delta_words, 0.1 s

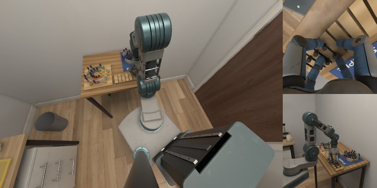R -21 622 519, 3 100 1, -23 0 97, 49, tips 0 -34 158, 34 0 157, 0 34 157, -33 0 158. Base. Camera 651, 0 89 46, 100 0 0

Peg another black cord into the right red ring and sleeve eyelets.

R close 9t500505500i495500500m500495500r506500500 B500500500
